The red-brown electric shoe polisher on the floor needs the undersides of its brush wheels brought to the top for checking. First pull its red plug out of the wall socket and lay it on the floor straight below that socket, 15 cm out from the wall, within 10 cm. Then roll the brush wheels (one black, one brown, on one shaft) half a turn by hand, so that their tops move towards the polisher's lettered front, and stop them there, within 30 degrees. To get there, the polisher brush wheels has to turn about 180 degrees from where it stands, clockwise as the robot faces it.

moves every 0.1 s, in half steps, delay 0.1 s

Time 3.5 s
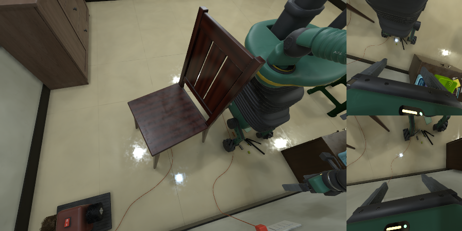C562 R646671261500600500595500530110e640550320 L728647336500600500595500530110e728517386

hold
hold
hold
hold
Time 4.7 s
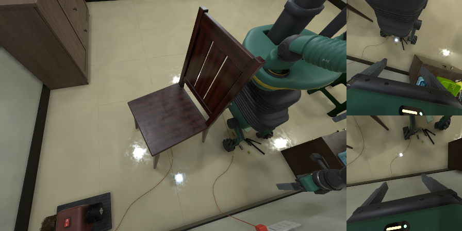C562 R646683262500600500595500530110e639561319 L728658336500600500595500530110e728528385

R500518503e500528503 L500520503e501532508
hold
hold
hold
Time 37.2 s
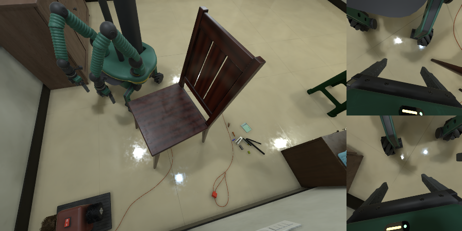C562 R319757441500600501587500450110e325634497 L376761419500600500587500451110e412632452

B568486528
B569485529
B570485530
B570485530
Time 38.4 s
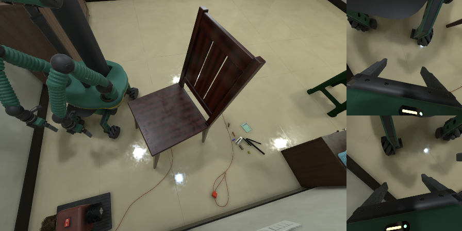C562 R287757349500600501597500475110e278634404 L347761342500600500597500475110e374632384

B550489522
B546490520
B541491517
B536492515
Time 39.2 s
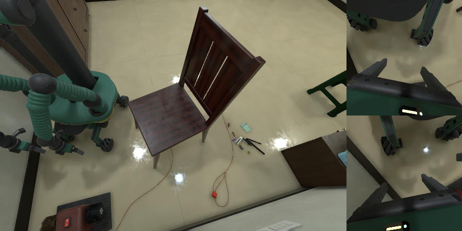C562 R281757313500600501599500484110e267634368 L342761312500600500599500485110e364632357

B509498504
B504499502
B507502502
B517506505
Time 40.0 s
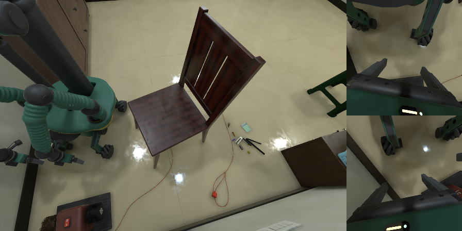C562 R288757291500600501599500489110e272634344 L349761293500600500599500489110e369632338

B558518520
B558519520
B556519520
B553517518
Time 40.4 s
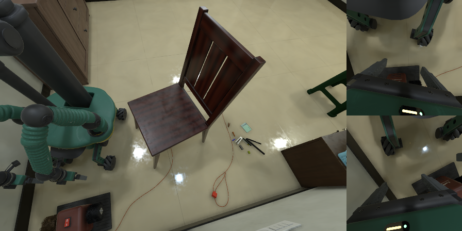C562 R302757258500600501600500496110e280634314 L362761264500600500600500496110e378632314

B547515516
B538512513
B527509509
B515505506
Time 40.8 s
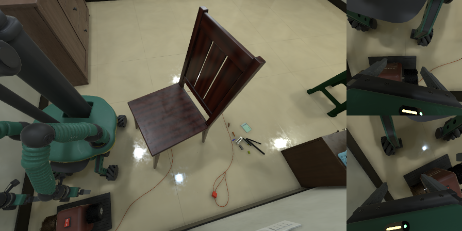C562 R309757242500600501600500499110e287634294 L370761250500600500600500499110e385632298

hold
hold
hold
hold
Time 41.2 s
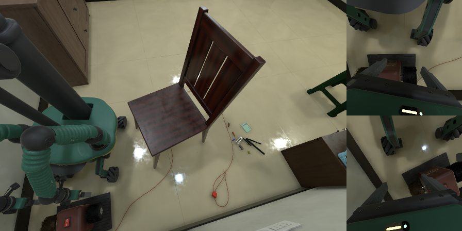C562 R310757241500600501600500500110e288634293 L370761250500600500600500500110e385632297

hold
L506500497505494507500
L513502492510486514500
L520506489514482518500
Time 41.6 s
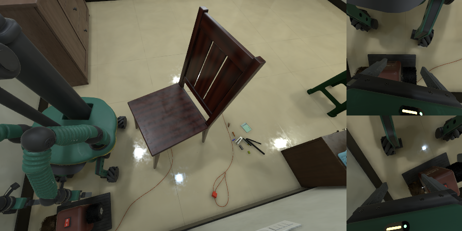C562 R310757241500600501600500500110e288634293 L372762249495600504600505505110e387633294

L522506487517480521500
L522506487519478523500
L522504485517476525500
L522504485517476523500
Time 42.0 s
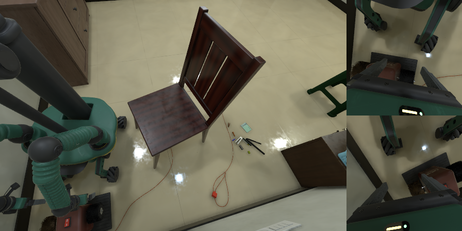C562 R310757241500600501600500500110e288634293 L376763246477596514596519522110e395637286

L522504485517478523500
L522504485517478523500
L523504483517476523500
L523504483517476523500
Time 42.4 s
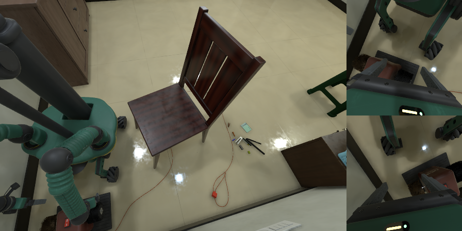C562 R310757241500600501600500500110e288634293 L381765242459589521586530541110e404644277

L523504483517478523500
L523504483517478523500
L523502483517478523500
L523502483517478523500
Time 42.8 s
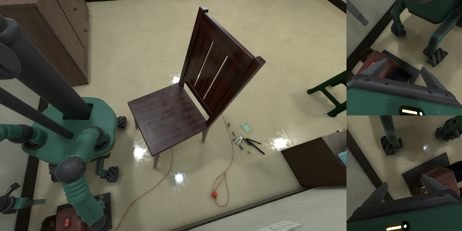C562 R310757241500600501600500500110e288634293 L386766238441577524572537559110e413653270

L523502481517478523500
L523502481517476523500
L523502481517476523500
L523502481517478523500
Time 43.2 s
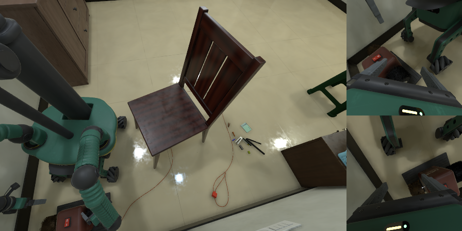C562 R310757241500600501600500500110e288634293 L391767234425562521554539575110e423664266

L523504481517478523500
L521506483517476523500
L518510484517476523500
L518514486517478523500
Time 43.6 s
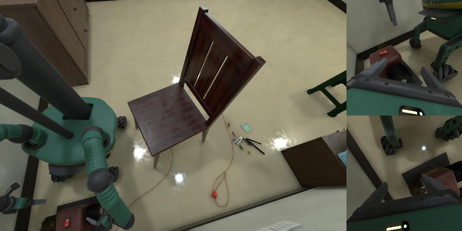C562 R310757241500600501600500500110e288634293 L396769230413546515533535587110e432676264

L516516488517478523500
L514520490517476523500
L514524490517476523500
L513530492517478523500
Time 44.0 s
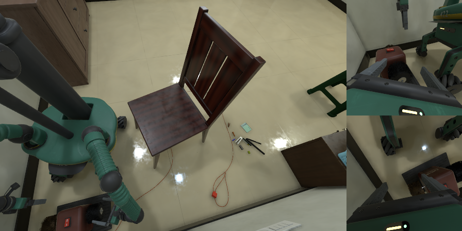C562 R310757241500600501600500500110e288634293 L399774228404529504513527595110e440691264

L511532495517478521500
L508536497517476521500
L508538497517476523500
L508538497517476523500
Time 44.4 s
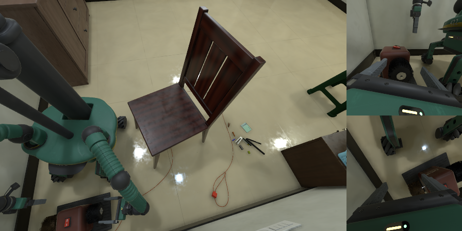C562 R310757241500600501600500500110e288634293 L402782227401513491493514599110e446707267

L508538497517478521500
L506532497516480518500
L506526497512484514500
L504512499505490507500
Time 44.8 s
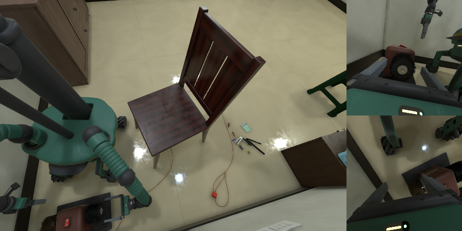C562 R310757241500600501600500500110e288634293 L403790226403501478478501597110e448720272

L500502500502496502500
hold
hold
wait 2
L500494502
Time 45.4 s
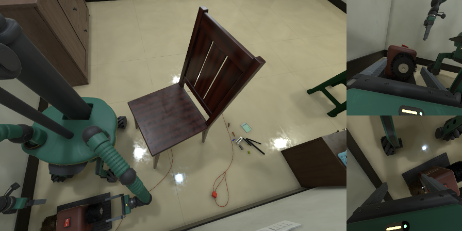C562 R310757241500600501600500500110e288634293 L404790226403500476476500597110e448721272

hold
L500494500
hold
hold
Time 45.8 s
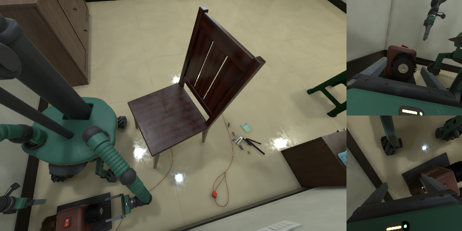C562 R310757241500600501600500500110e288634293 L404790226403500476476500597110e448720272

hold
L482496498
L464496495
L455496492
L455496492
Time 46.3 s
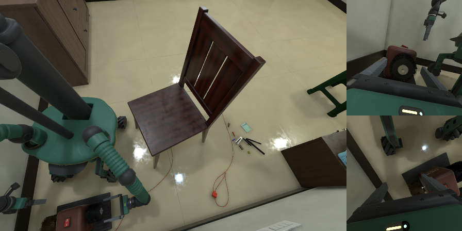C562 R310757241500600501600500500110e288634293 L399790225403500476476500597110e447719270

L459498492
L463500493
L471506494
L478512495
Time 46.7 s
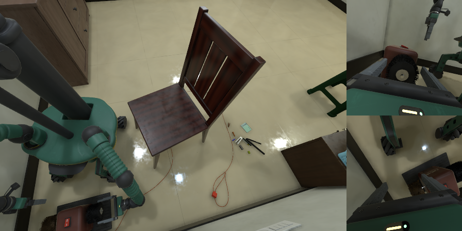C562 R310757241500600501600500500110e288634293 L390790223403500476476500597110e445718268

L484516496
L484516498
L484516498
L484514498
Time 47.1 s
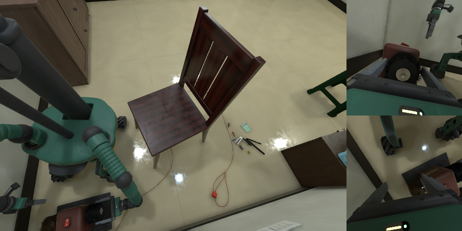C562 R310757241500600501600500500110e288634293 L386794222403500476476500597110e443722267

L490508497
hold
hold
L500496502500500500496
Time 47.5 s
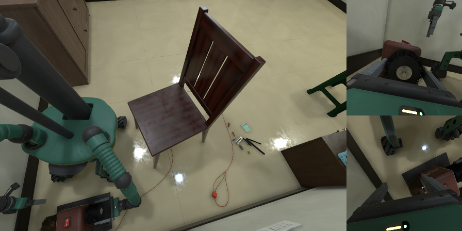C562 R310757241500600501600500500110e288634293 L385796222403500476476500597110e442724267

hold
L500496500500500500496
hold
hold
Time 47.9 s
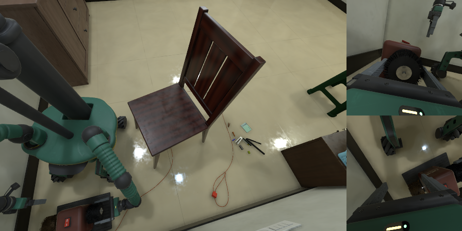C562 R310757241500600501600500500110e288634293 L385796222403500476476500597108e442724267

hold
L500496500486500496500e498502498
L500494502469500492500
L500494502437500485500
L500494500410500480500
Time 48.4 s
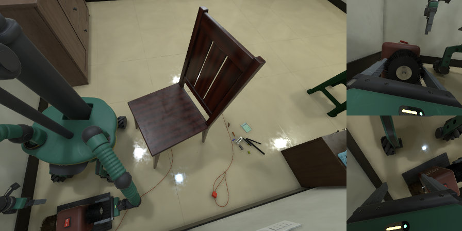C562 R310757241500600501600500500110e288634293 L385796222403500476477525594108e443724268

L500494500398500476500
L500494500396500476500e509504509
L500494498396500476500
L500492498396500476500
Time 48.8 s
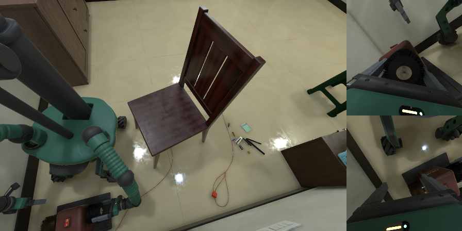C562 R310757241500600501600500500110e288634293 L385796222403500476488586550108e445725271

L501492496396500476500
L501490496396500476500
L501490496394500475500
L501488496394500475500
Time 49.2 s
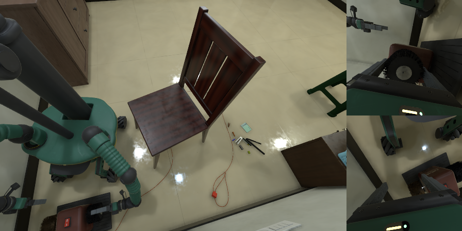C562 R310757241500600501600500500110e288634293 L385797222403501477509594466108e448727275

L501488496396500476500
L501486496396500478500
L500486498394500477500e510508517
L500486498398500478500
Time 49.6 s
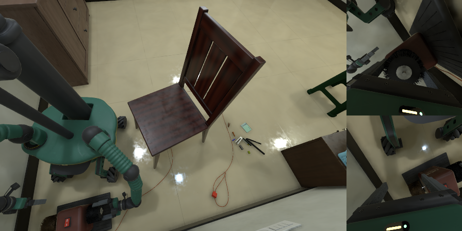C562 R310757241500600501600500500110e288634293 L385797222403501477521550416108e451729279

L500486500416500482500
L500486500437500487500
L500486500466502495500
hold
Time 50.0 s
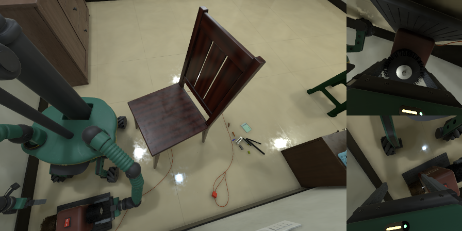C562 R310757241500600501600500500110e288634293 L385797222403501476524504403108e453731282

L500486502498502502500
hold
hold
L500488502500502502510
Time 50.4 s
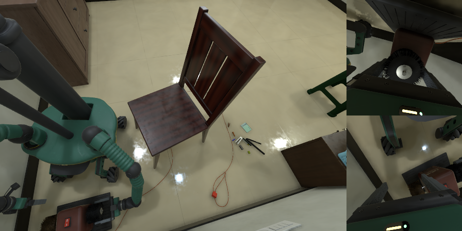C562 R310757241500600501600500500110e288634293 L385797222403500476524503403108e453731282

hold
hold
L500504502500500498500
hold
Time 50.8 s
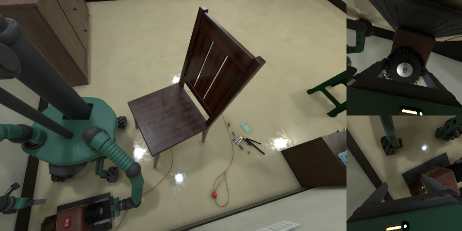C562 R310757241500600501600500500110e288634292 L385795222403499476523503403110e453731282

L514500504
L527500508
L537500509
L541498510
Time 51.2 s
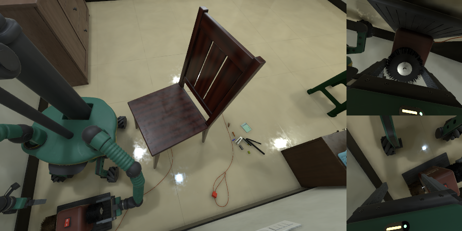C562 R310757241500600501600500500110e288634292 L390796223403500476524503403110e454731283

L541498510
L543494508
L553486499
L560476492
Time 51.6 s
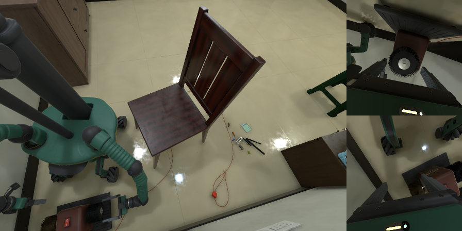C562 R310757241500600501600500500110e288634292 L400795224403500476524503403110e455732285

L554474491
L541478494
L523486497
hold
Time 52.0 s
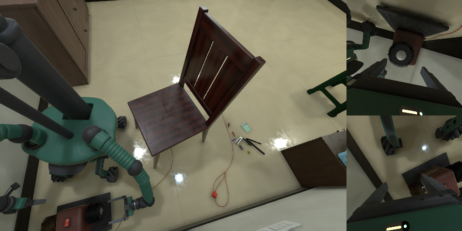C562 R310757241500600501600500500110e288634292 L409791223403500477523503403110e455731285

hold
hold
hold
hold
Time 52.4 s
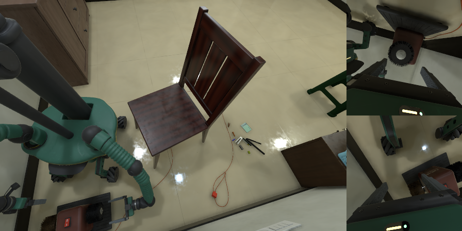C562 R310757241500600501600500500110e288634292 L409791223403500476524503403110e455731285

hold
hold
hold
hold
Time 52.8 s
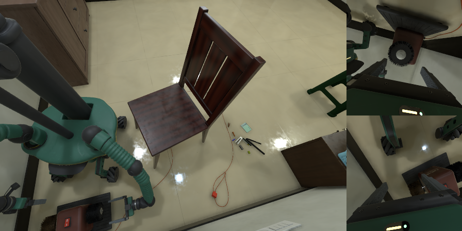C562 R310757241500600501600500500110e288634292 L409791223403500476524503403110e455731285

done
